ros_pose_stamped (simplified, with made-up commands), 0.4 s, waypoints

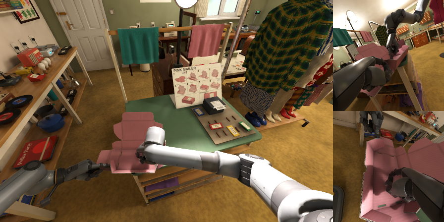R 438 55 829, -19 -21 -96, 63 73 -28, 0, tips 35 77 95, 30 117 118, 6 40 65, -13 38 60. L 395 299 813, 4 -51 -86, -55 71 -44, 0, tips 35 -77 95, 30 -110 121, 6 -40 65, -13 -38 60. Base. Head -6 43. Camera 130 -8 1455, 73 -7 -68, -10 -100 0
right_pose: {position: {x: 0.4376, y: 0.0547, z: 0.8295}, orientation: {x: -0.346, y: -0.927, z: 0.133, w: 0.053}}
right_gripper: {position: 0.0000}
right_thumb: {thumb_x: 0.0354, thumb_y: 0.0768, thumb_z: 0.0946}
right_index: {index_x: 0.0302, index_y: 0.1167, index_z: 0.1177}
right_middle: {middle_x: 0.0056, middle_y: 0.0402, middle_z: 0.0648}
right_ring: {ring_x: -0.0130, ring_y: 0.0376, ring_z: 0.0597}
left_pose: {position: {x: 0.3951, y: 0.2987, z: 0.8127}, orientation: {x: 0.283, y: -0.922, z: 0.258, w: 0.056}}
left_gripper: {position: 0.0000}
left_thumb: {thumb_x: 0.0353, thumb_y: -0.0771, thumb_z: 0.0945}
left_index: {index_x: 0.0295, index_y: -0.1100, index_z: 0.1205}
left_middle: {middle_x: 0.0056, middle_y: -0.0401, middle_z: 0.0648}
left_ring: {ring_x: -0.0130, ring_y: -0.0376, ring_z: 0.0598}
base: {forward: 0.0000, left: 0.0000, turn_left: 0.000}
head: {pan: -0.099, tilt: 0.750}

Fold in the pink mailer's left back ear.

right_pose: {position: {x: 0.4336, y: 0.0484, z: 0.8161}, orientation: {x: -0.344, y: -0.922, z: 0.164, w: 0.062}}
right_thumb: {thumb_x: 0.0353, thumb_y: 0.0769, thumb_z: 0.0945}
right_index: {index_x: 0.0280, index_y: 0.0959, index_z: 0.1246}
right_middle: {middle_x: 0.0056, middle_y: 0.0398, middle_z: 0.0648}
right_ring: {ring_x: -0.0128, ring_y: 0.0377, ring_z: 0.0597}
left_pose: {position: {x: 0.4613, y: 0.3389, z: 0.8197}, orientation: {x: 0.287, y: -0.922, z: 0.140, w: 0.218}}
left_thumb: {thumb_x: 0.0354, thumb_y: -0.0772, thumb_z: 0.0945}
left_index: {index_x: 0.0301, index_y: -0.1109, index_z: 0.1203}
left_middle: {middle_x: 0.0056, middle_y: -0.0397, middle_z: 0.0648}
left_ring: {ring_x: -0.0128, ring_y: -0.0376, ring_z: 0.0597}
head: {pan: -0.097, tilt: 0.750}
